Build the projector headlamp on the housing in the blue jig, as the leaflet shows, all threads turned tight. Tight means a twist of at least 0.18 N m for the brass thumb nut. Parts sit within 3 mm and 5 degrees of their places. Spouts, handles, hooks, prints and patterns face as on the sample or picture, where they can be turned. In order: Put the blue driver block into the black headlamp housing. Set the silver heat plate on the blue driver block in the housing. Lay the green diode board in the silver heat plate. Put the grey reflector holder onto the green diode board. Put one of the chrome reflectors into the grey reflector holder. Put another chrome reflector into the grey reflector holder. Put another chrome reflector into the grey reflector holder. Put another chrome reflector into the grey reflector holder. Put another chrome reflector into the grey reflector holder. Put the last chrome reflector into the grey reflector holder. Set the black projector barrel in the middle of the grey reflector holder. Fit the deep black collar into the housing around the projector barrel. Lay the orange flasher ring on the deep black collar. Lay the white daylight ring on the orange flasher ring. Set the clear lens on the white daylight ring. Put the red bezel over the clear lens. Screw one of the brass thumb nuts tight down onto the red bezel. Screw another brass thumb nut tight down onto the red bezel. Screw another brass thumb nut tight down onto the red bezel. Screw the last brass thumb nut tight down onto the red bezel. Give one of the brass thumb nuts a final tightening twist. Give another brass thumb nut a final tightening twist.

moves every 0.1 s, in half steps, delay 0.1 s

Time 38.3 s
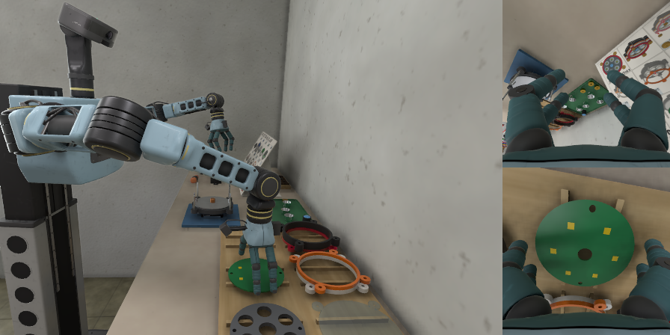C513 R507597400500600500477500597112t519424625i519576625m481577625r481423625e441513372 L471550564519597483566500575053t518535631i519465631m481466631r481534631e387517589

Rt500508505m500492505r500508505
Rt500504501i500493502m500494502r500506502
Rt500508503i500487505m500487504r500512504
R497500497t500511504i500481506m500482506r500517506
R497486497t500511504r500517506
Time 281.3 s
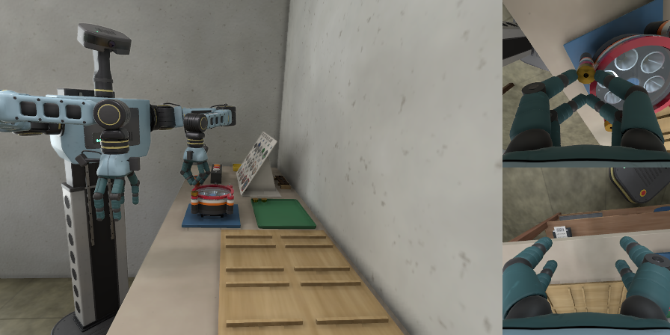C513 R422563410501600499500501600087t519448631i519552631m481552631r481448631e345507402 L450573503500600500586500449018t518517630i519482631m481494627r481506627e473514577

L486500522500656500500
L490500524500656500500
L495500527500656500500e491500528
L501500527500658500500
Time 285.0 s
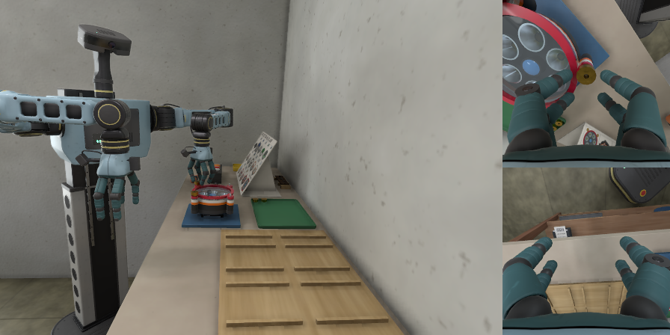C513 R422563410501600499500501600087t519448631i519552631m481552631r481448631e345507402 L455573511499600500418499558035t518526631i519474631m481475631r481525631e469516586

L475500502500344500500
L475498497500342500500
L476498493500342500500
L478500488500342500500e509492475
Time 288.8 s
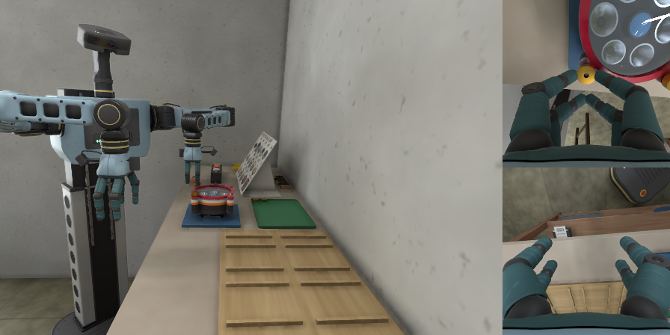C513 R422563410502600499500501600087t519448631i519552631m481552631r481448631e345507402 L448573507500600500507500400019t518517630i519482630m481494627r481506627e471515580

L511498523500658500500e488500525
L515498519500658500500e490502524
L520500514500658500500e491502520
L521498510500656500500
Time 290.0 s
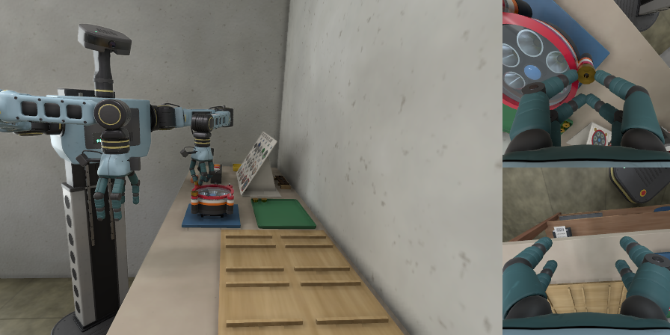C513 R422563410501600499500501600087t519448631i519552631m481552631r481448631e345507402 L457573510499600500449499586019t518517630i519482630m481494627r481506627e470515585

L500498486499588499500t500497499i500505498m500502499r500498499
L499498493500550500500t500501500i500499500m500499500r500501500
Lt500503500i500497500m500497500r500503500
Lt500505500i500495500m500495500r500505500
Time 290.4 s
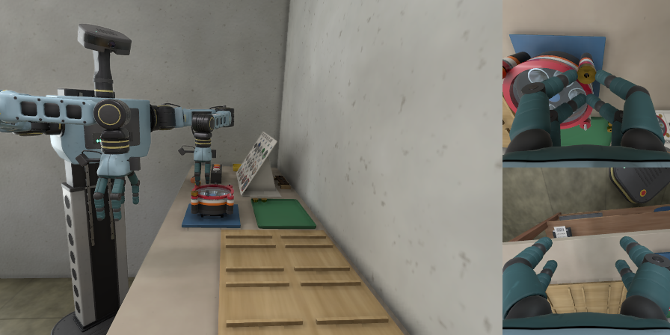C513 R422563410501600499500501600087t519448631i519552631m481552631r481448631e345507402 L457573508500600500494500600022t518519630i519481631m481493628r481507627e470515583

Lt500508500i500492500m500487502r500513502
Lt500505500i500495500m500486503r500514503
Lt500502501m500487503r500513503
hold
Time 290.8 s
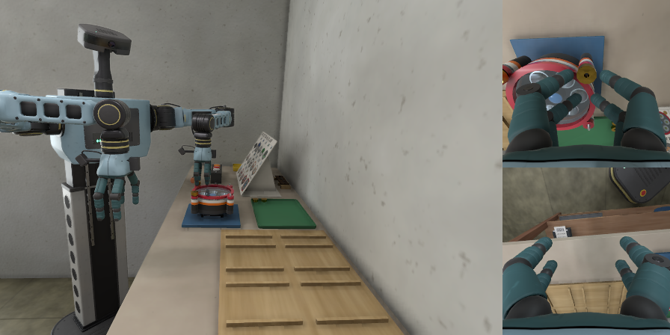C513 R422563410501600499500501600087t519448631i519552631m481552631r481448631e345507402 L457573508500600500496500600035t518526630i519475631m481481630r481519629e470515583

Lm500495501r500505501
hold
hold
L497500506499464499500
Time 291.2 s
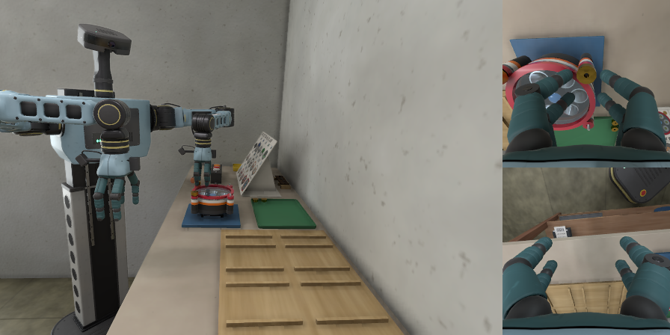C513 R422563410501600499500501600087t519448631i519552631m481552631r481448631e345507402 L457573508500600500496500600034t518525631i519475631m481475631r481525631e470515583

L496500513499426499500
L491498517500388500500
L488498520500366500500e493496515
L483498520500352500500
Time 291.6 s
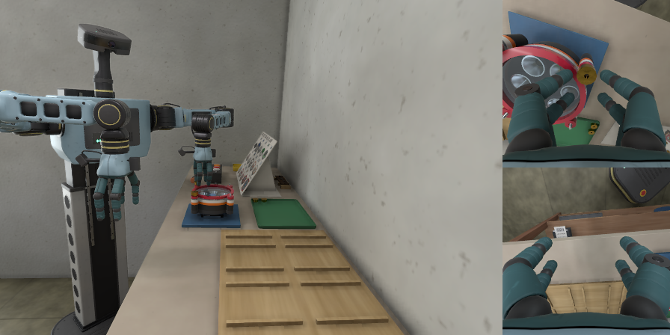C513 R422563410501600499500501600087t519448631i519552631m481552631r481448631e345507402 L457573509500600500458500591034t518525631i519475631m481475631r481525631e470516584

L480498517500346500500
L477500514500344500500
L476498510500342500500
L473500504500342500500
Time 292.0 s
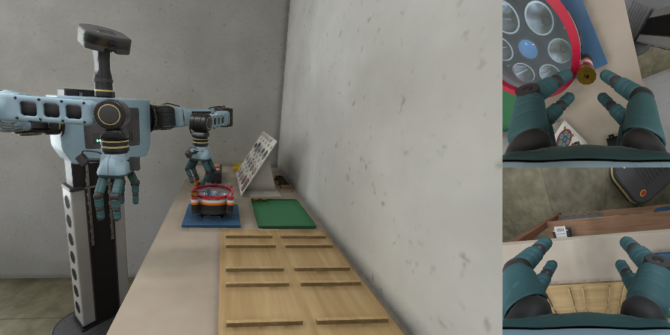C513 R422563410501600499500501600087t519448631i519552631m481552631r481448631e345507402 L453573512500600500402500519034t518525631i519475631m481475631r481525631e469516587

L473500498500342500500e504492487
L475498491500344500500
L476498487500344500500
L480498483500344500500
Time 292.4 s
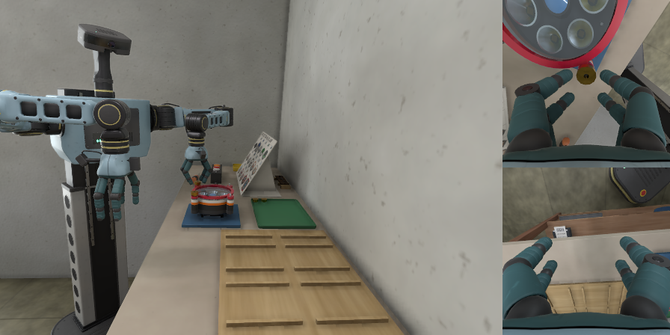C513 R422563410501600499500501600087t519448631i519552631m481552631r481448631e345507402 L450573511500600500415500447034t518525631i519475631m481475631r481525631e469515586

L485500481500342500500
L490500479500342500500
L495498477499342499500e510494470
L499498476499344499500e510494473
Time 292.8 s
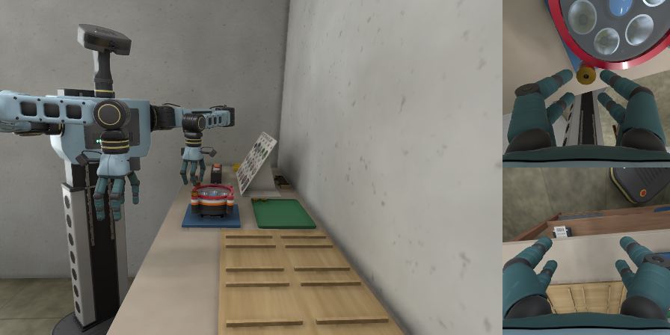C513 R422563410501600499500501600087t519448631i519552631m481552631r481448631e345507402 L448573508500600500485500401034t518525631i519475631m481475631r481525631e471515581

L503498477499344499500e509494478
L510498479497344500500e505492479
L513500482499342501500
L517500486499342501500
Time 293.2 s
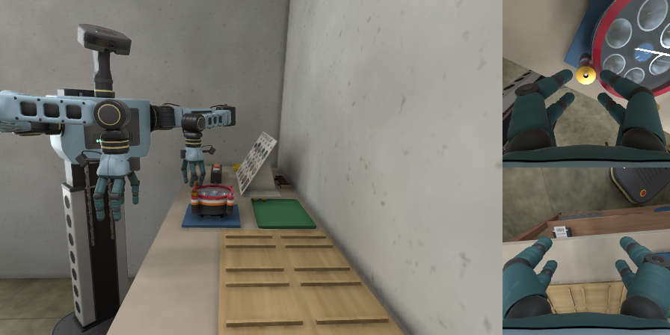C513 R422563410501600499500501600087t519448631i519552631m481552631r481448631e345507402 L450573504500600500573500431034t518525631i519475631m481475631r481525631e472513577

L519500490500344500500
L520498495500354500500
L518498499500372500500t500494499i500504500m500504500r500496500
L513498502500412500500
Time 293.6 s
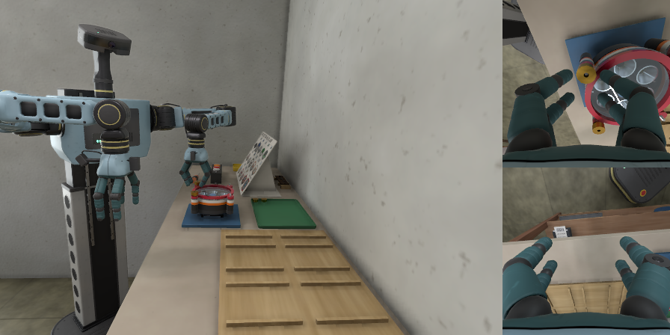C513 R422563410501600499500501600087t519448631i519552631m481552631r481448631e345507402 L453573503500600500600500505033t518524631i519475631m481475631r481525631e473514577

Lt500495500m500505500r500496500
L501500501500480500500t500496500i500504500m500504500r500496500
Lt500496500i500504500m500504500r500496500
Lt501500500m500504500r500496500
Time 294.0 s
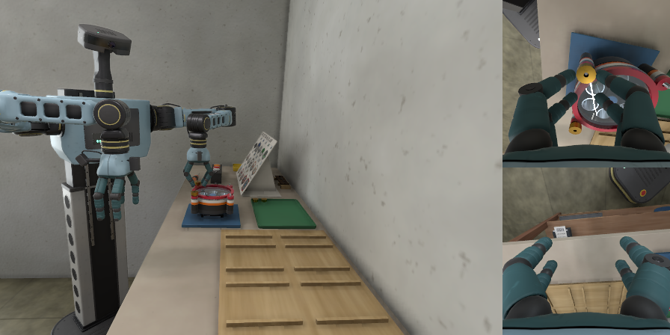C513 R422563410501600499500501600087t519448631i519552631m481552631r481448631e345507402 L454573503500600500596500526023t518519631i519480631m481481631r481520631e473514577

Li500499500m500504500r500496500
Lm500504500r500496500
Lm500504500r500496500
Lm500499500r500496500
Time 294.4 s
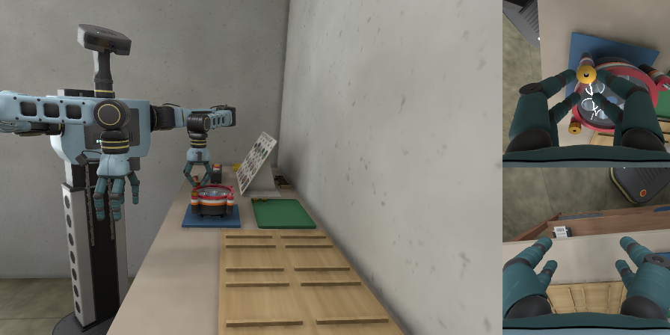C513 R422563410501600499500501600087t519448631i519552631m481552631r481448631e345507402 L454573503500600500596500526025t519520631i519479631m481485631r481515631e473514577

Lr500496500
Lm500498500r500496500
Lm500501500r500501500
Lt500487495i500519493m500520492r500483492
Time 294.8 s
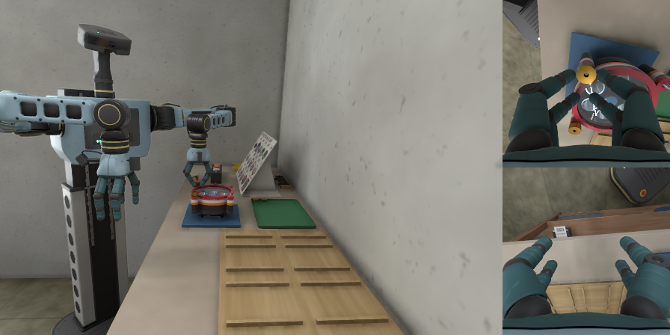C513 R422563410501600499500501600087t519448631i519552631m481552631r481448631e345507402 L454573503500600500596500526025t519520631i519479631m481484631r481511631e473514577

Lt500475488i500536481m500536479r500468479
Lt500472485i500539476m500537474r500464473
Li500538476m500530478r500471477
Lt499472485i500540473m500532475r500469475
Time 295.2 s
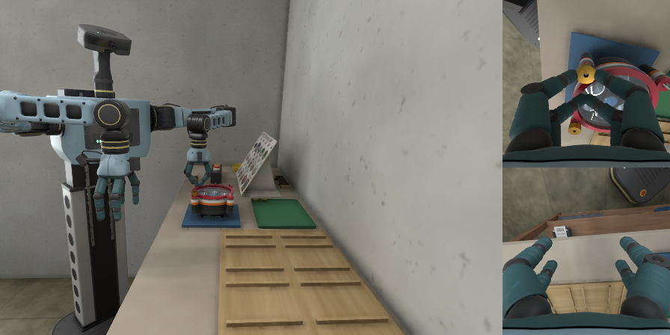C513 R422563410501600499500501600087t519448631i519552631m481552631r481448631e345507402 L454573503500600500596500526018t519516629i519482630m481494628r481504627e473514577

Lt499473486i500540474m500531476r500470476
Lt500476488i500536478m500528480r500473480
Lt500481492i500528485m500520487r500480487
Lt500486495i500521491m500514493r500486493
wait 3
L492498500500536500500
L486500500500572500500e502494493
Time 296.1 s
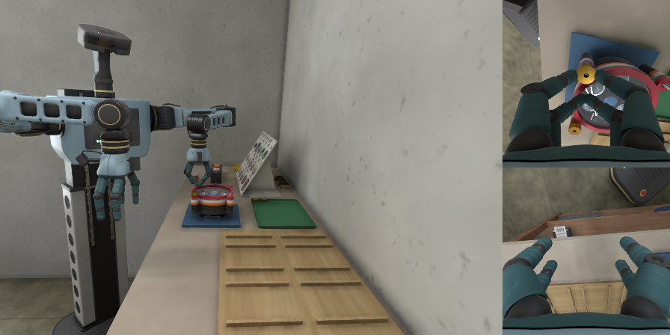C513 R422563410501600499500501600087t519448631i519552631m481552631r481448631e345507402 L454573503500600500596500526019t519517630i519482630m481494628r481504628e473514577

L480500503499610499500e500492494
L477500505500632497500t500484494i500524489m500517490r500483490
L476500510501646499500t500481492i500529486m500521487r500479487
L477500514501652499500t500478490i500533482m500525483r500475483
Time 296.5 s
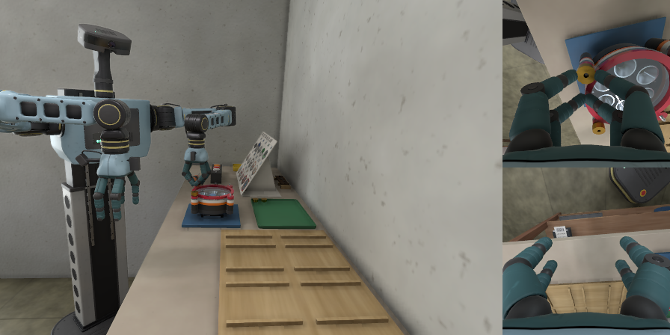C513 R422563410501600499500501600087t519448631i519552631m481552631r481448631e345507402 L451573503500600499595500469019t519517630i519482630m481494628r481504628e473513576

L481500518500654500500t500475488i500537478m500529479r500472479
L486498522500656500500t500472485i500540473m500532475r500469474
L490498524500656500500t500470483i500543469m500535471r500466470e493498521
L495498527500656500500
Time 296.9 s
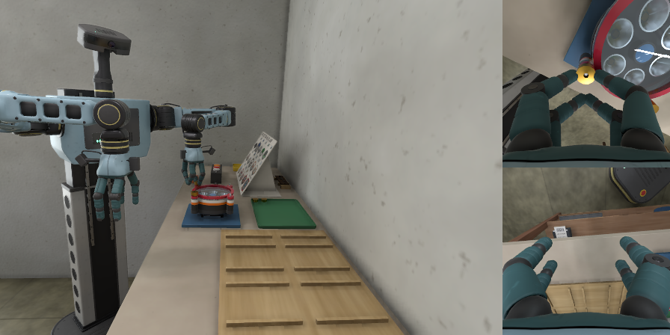C513 R422563410502600499500501600087t519448631i519552631m481552631r481448631e345507402 L448573506500600500540500408017t519516630i519482630m481494628r481503628e472514579

L500498525500654500500
L505498526500652500500
L510498521501644499500
L511498517501626499500
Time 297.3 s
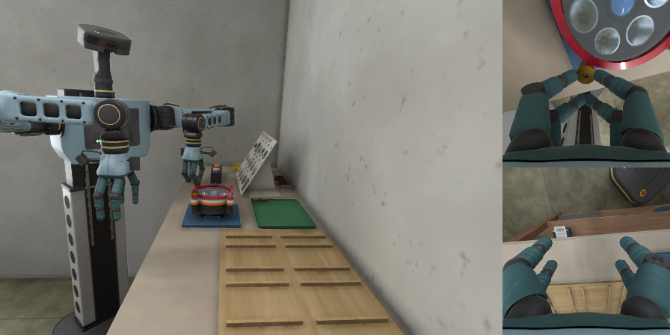C513 R422563410502600499500501600087t519448631i519552631m481552631r481448631e345507402 L448573510499600500458499409017t519516630i519483630m481494628r481503628e470515583

L507498510500588500500
L504498504500550500500
hold
hold
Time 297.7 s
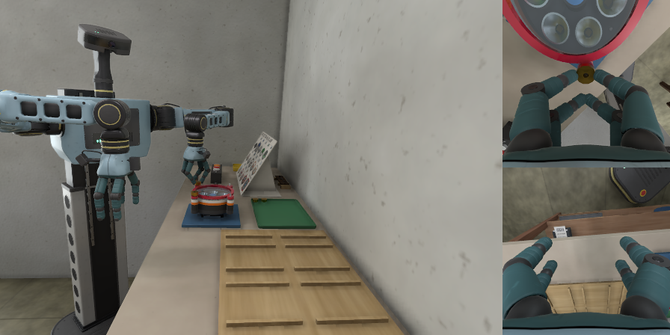C513 R422563410501600499500501600087t519448631i519552631m481552631r481448631e345507402 L450573511499600500421500438017t519516630i519482630m481494628r481503628e470516585

hold
hold
L503498503500532500500
L508498506500566500500
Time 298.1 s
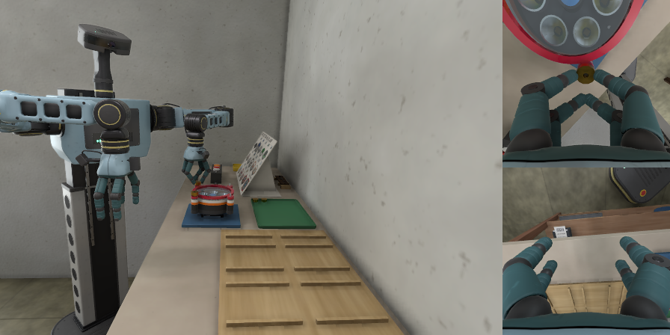C513 R422563410501600499500501600087t519448631i519552631m481552631r481448631e345507402 L450573511499600500420500440017t519516630i519482630m481494628r481503628e470516585

L513498504500594500500e497498511
L514498503499600499500e496494507
L510498502499576499500
L506498500499546499500
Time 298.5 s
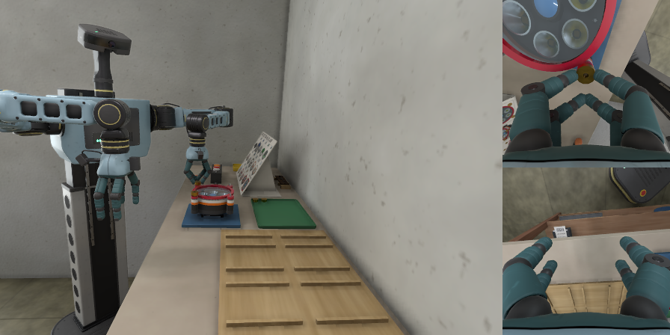C513 R422563410501600499500501600087t519448631i519552631m481552631r481448631e345507402 L451573512499600501403500476017t519516630i519483630m481494628r481503628e469515586

L501498499500520500500
hold
hold
hold
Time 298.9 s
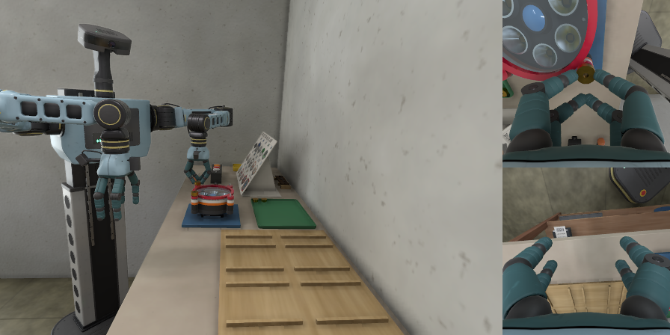C513 R422563410501600499500501600087t519448631i519552631m481552631r481448631e345507402 L452573512500600500400500496017t519516630i519483630m481494628r481503628e469515587

L504498499500534500500
L509498497500568500500
L513498496500594500500
L513498493500600500500
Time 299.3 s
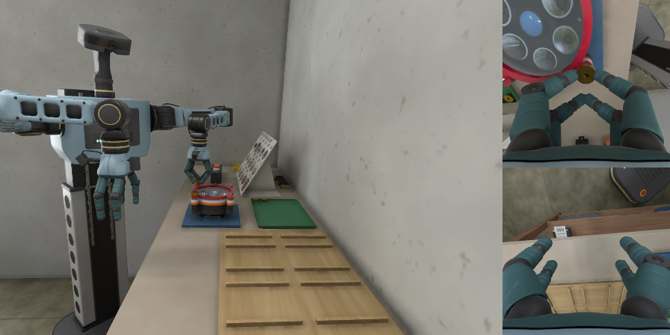C513 R422563410501600499500501600087t519448631i519552631m481552631r481448631e345507402 L453573512500600501400499510017t519516630i519483630m481494628r481503628e469515587

L510498493500576500500
L504498496500546500500
L500498497
hold
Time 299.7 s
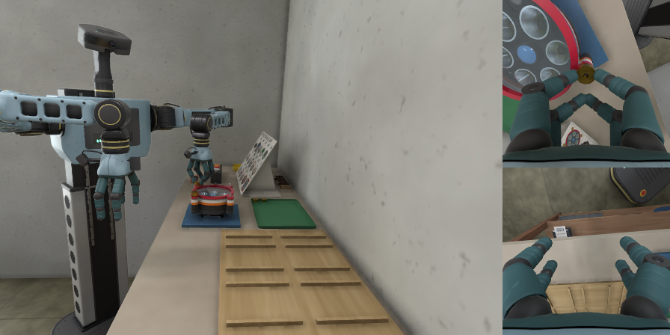C513 R422563410501600499500501600087t519448631i519552631m481552631r481448631e345507402 L455573512500600501414499551017t520516630i519483630m481494628r481503628e469516586

hold
hold
L501498496500534500500
L506498492500568500500
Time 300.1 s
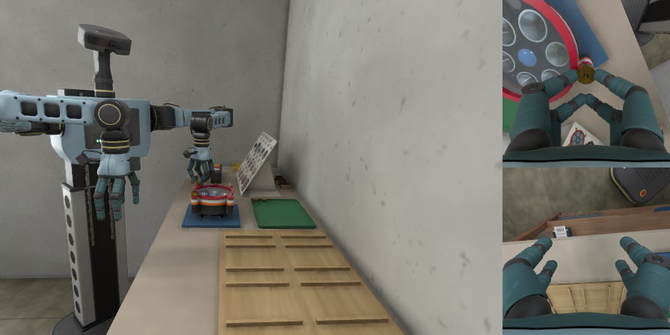C513 R422563410501600499500501600087t519448631i519552631m481552631r481448631e345507402 L455573512500600501416499554017t520516630i519483630m481494628r481503628e469516586

L507498487500596500500
L507498485500602500500e507496487
L504498487500578500500e506492489
hold
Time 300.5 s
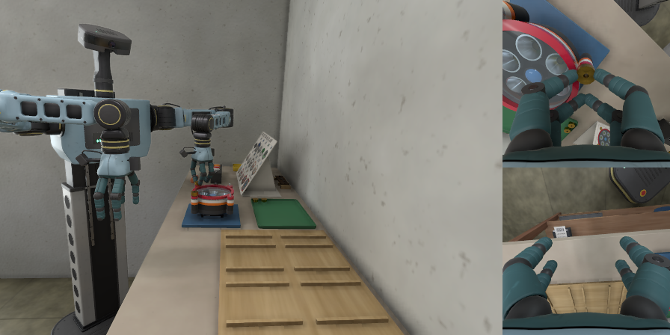C513 R422563410501600499500501600087t519448631i519552631m481552631r481448631e345507402 L457573510500600501449499586017t520516630i519483630m481494628r481503628e470515585

hold
Li501542468
L497498500500504500500
hold
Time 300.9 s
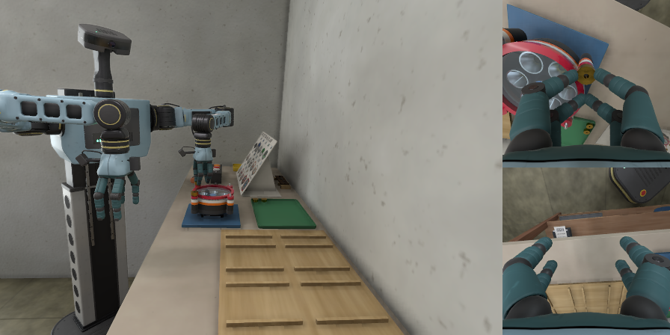C513 R422563410501600499500501600087t519448631i519552631m481552631r481448631e345507402 L457573510500600501461499592017t521516630i519483630m481494628r481503628e470515584

hold
L497498497500516500500t497471484i501542469
L499498496500532500500i501542469
L499498493500544500500i502542468
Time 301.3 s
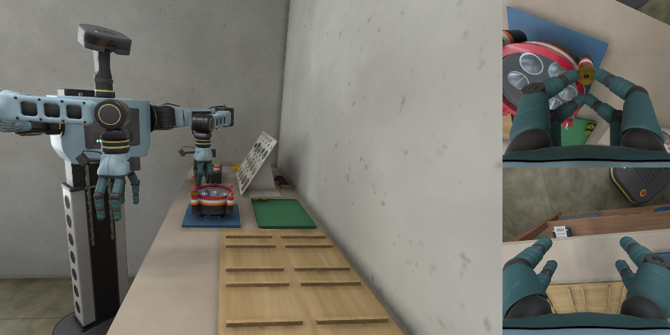C513 R422563410501600499500501600087t519448631i519552631m481552631r481448631e345507402 L457573509500600501467499594017t520516630i519483630m481494628r481503628e470515584

L499498493500546500500i502542468
L499498493500534500500t499471484i502542468
L499498496i502542468
Li502542468
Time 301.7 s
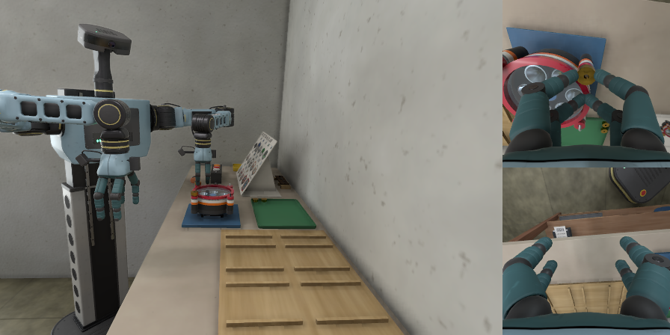C513 R422563410501600499500501600087t519448631i519552631m481552631r481448631e345507402 L457573508500600501484499599017t520516630i519483630m481494628r481503628e470515583

Li502542468
Li502542468
Li502542468
Lt499477489i502535479m500528480r500473480
Lt499492497i501513495m500511494r500490494
Lt500501500i500499500m500499500r500501500
Lt500503500i500497500m500497500r500503500
Lt500504500i500495500m500495500r500504500
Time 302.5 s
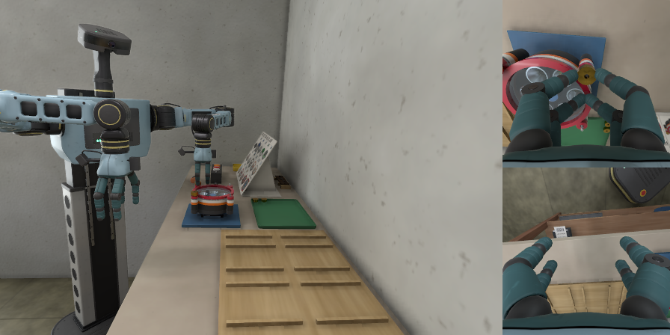C513 R422563410501600499500501600087t519448631i519552631m481552631r481448631e345507402 L457573508500600501486499599020t521519630i519482630m481492628r481505628e470515583

Lt499508501i500490501m500486502r500515502
Lt499509501i500492501m500486503r500517503
Lt498504500i500497500m500488502r500515502
Lt499500500i500500501m500493501r500509501
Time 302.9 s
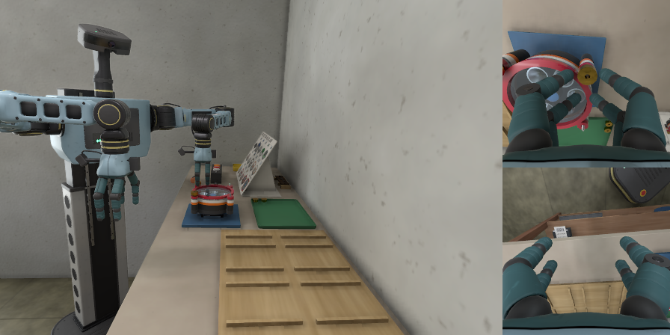C513 R422563410501600499500501600087t519448631i519552631m481552631r481448631e345507402 L457573508500600501487499599035t520526631i519475631m481483630r481516630e470515583

Lt499498500i500501500m500496500
L499496501
L503478503499492499500
L510460507499480499500i500501500m500501500
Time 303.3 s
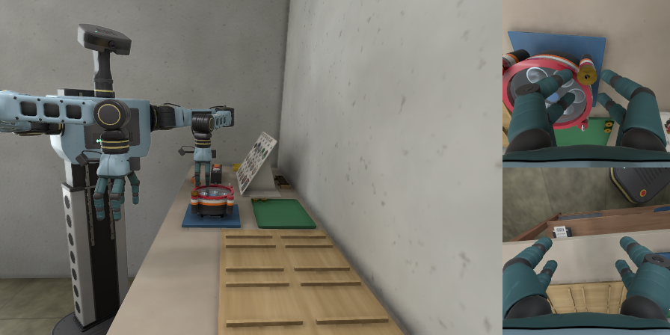C513 R422563410501600499500501600087t519448631i519552631m481552631r481448631e345507402 L457573508500600501487499599035t519526631i519475631m481475631r481524631e470515583

L524454516500452500500t500496499i500506499m500506499r500495499
L541460525500424500500t500500501i500501500m500500501r500501500
L552474530500402500500t500496499i500506499m500505499r500494499
L559486535500392500500t500501501i500498501m500497501r500502501
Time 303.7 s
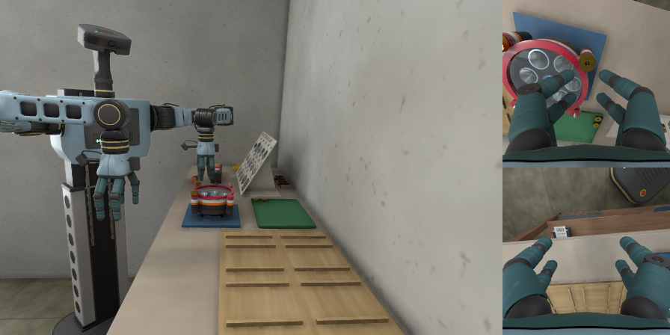C513 R422563410502600499500501600087t519448631i519552631m481552631r481448631e345507402 L462567510500600500460500592030t519524631i519477631m481478631r481523630e468514587

L560494536500388500500
L560496536500386500500
L560498536500386500500i500498500
L560500536501386499500
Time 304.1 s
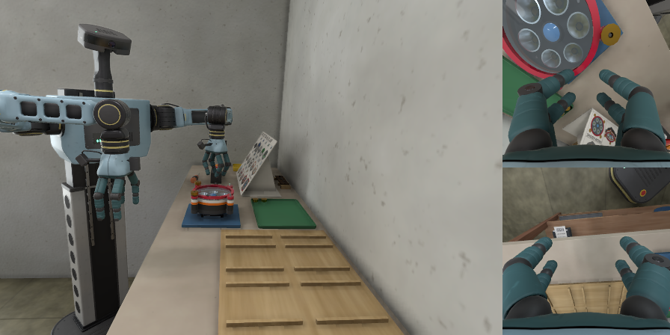C513 R422563410501600499500501600087t519448631i519552631m481552631r481448631e345507402 L470566515499600500419499559032t519525632i519476631m481476631r481524631e466515592

L560504536501386499500
L559508535500386497500
L560516533500386497500
L559526535500386497500
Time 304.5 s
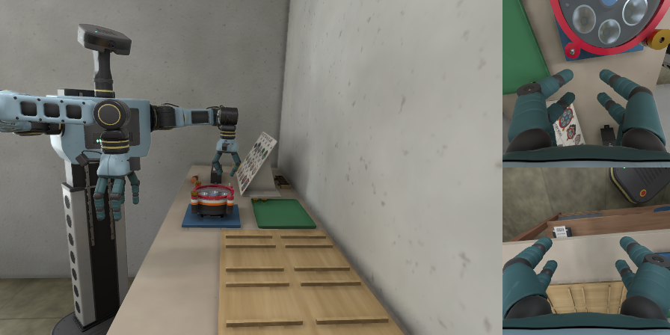C513 R422563410501600499500501600087t519448631i519552631m481552631r481448631e345507402 L480566521499600500400499500033t519525632i519475631m481476631r481524631e464516595

L560536536500386500500
L560546536500386500500
L560556536500386500500
L559564535501386499500
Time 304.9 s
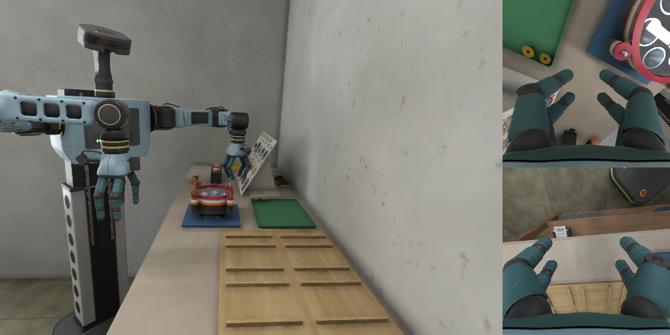C513 R422563410501600499500501600087t519448631i519552631m481552631r481448631e345507402 L490571526499600500419499441033t519525632i519475631m481476631r481524631e462518598

L559566535500386497500
Re501500501 L557566533500388497500e503502494
L553560532500398497500
L545550526500414497500
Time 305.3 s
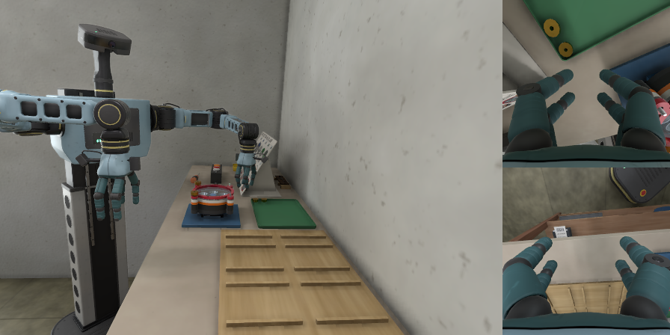C513 R422563410502600499500501600087t519448631i519552631m481552631r481448631e345507402 L501583533499600500477499403033t519525632i519475631m481476631r481524631e462519598

L528534517500442497500
hold
hold
hold
